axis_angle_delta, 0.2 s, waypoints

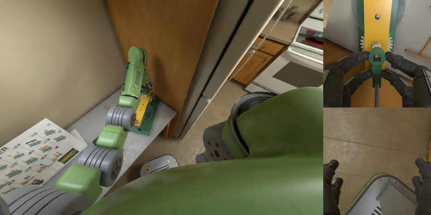R -172 -260 566, -40 -25 -88, -64 76 8, 126, tips 18 -74 147, 18 74 147, -18 74 147, -18 -74 147. L 580 -79 1081, 1 0 -100, 53 85 1, 22, tips 18 19 146, 18 -19 146, -18 -14 146, -18 14 146. Base. Head -20 60. Camera 94 -24 1661, 47 -17 -87, -34 -94 0

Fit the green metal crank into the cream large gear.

right position: 0.0 0.0 0.0; rotation: -0.13 -0.97 -0.21 0.6; index: 0.0 0.0 0.0; middle: 0.0 0.0 0.0; ring: 0.0 0.0 0.0
left position: 0.1 0.0 -2.0; rotation: 0.34 0.94 -0.06 0.4; gripper: 0.8; thumb: 0.0 -1.7 -0.7; index: 0.0 2.5 -1.1; middle: 0.0 2.4 -1.2; ring: 0.0 -2.3 -1.1
base: 0.0 0.0 0.0
